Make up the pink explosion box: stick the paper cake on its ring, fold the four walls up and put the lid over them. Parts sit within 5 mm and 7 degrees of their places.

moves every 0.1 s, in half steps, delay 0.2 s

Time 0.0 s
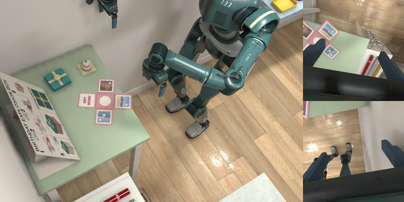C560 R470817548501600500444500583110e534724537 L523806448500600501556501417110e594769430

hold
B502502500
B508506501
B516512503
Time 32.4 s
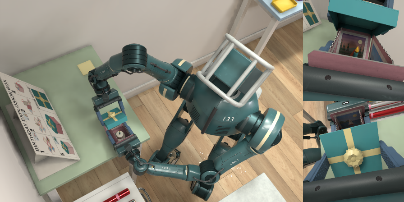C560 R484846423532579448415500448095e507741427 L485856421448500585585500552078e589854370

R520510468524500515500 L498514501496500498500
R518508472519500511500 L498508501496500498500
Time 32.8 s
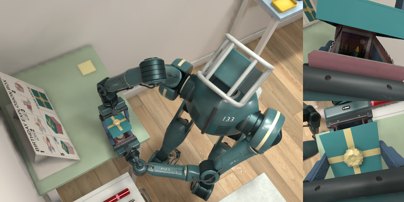C560 R489848416522591464415500448095e522741414 L484860421448502585585500552078e588854369

R507510488520500513500
R504512495522500512500 L500500500
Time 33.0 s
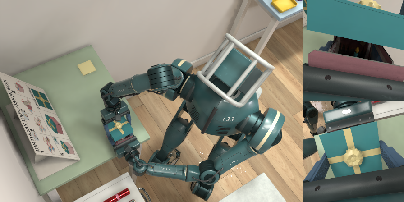C560 R491850413517595472415500448095e529742410 L484860421448502585585500552078e588853368

R501512497519500511500
R499506498512500507500
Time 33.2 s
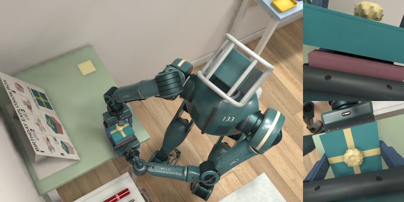C560 R491851413512597480415500448095e535744405 L484860421448503585585500552078e588853368

R500502500
hold
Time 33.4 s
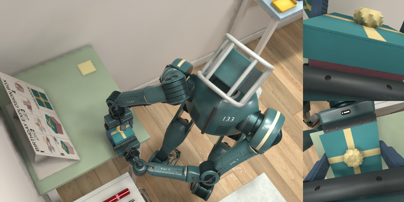C560 R491852412509598484415500448095e538746403 L484860421448503585585500552078e588853368

hold
L500500500500500500532
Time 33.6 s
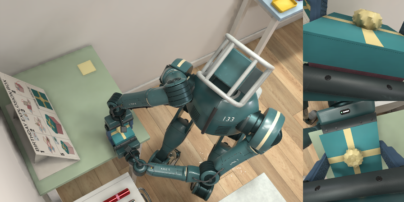C560 R491852412509598485415500448095e538746403 L484860421448503585585500552078e588853368

hold
hold
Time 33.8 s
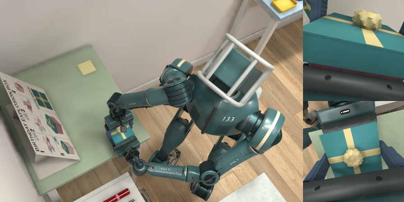C560 R491852412509598485415500448095e538746403 L484860421448503585585500552082e588853368

hold
hold
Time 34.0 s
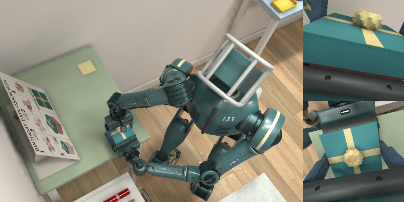C560 R491852412509598485415500448095e538746403 L484860421448503585585500552104e588853368

hold
L502500496
